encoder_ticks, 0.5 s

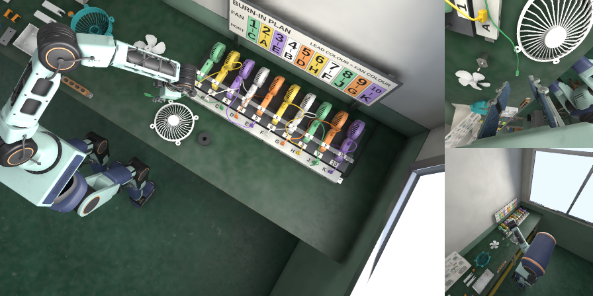R joints 16 52 -28 89 41 78 -3, 445 -176 112, -12 52 -85, -87 -47 -17, 49. Torso joints 371. Base. Camera 195 -645 1232, 16 12 -98, 52 -86 -1
2235,2634,1726,3066,2518,2934,2009,49,371,0,0,2048

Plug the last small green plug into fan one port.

2290,2777,1783,2975,2615,3098,2199,49,372,0,0,2048
